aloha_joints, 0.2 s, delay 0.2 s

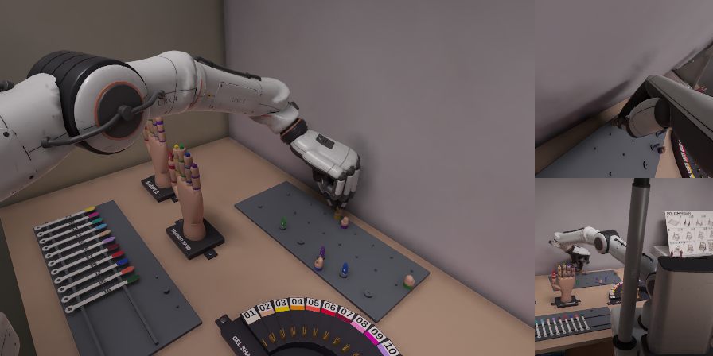R joints -36 74 38 -74 81 78, 801 334 55, 12 -12 -99, 70 -70 17, 0, tips 21 59 176, 23 76 178, 9 64 89, -15 61 80, -31 59 72. Torso joints 519. Base. Camera 372 -213 548, 34 77 -54, 92 -40 2
[-0.632, 1.291, 0.669, -1.285, 1.417, 1.364, 0.00, 0.021, 0.059, 0.176, 0.023, 0.076, 0.178, 0.009, 0.064, 0.089, -0.015, 0.061, 0.080, -0.031, 0.059, 0.072, 0.519, 0.000, 0.000, 0.000]

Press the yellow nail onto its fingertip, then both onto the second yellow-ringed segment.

[-0.632, 1.290, 0.676, -1.281, 1.417, 1.364, 0.00, 0.024, 0.071, 0.172, 0.025, 0.062, 0.173, 0.009, 0.064, 0.089, -0.015, 0.061, 0.079, -0.030, 0.059, 0.072, 0.519, 0.000, 0.000, 0.000]
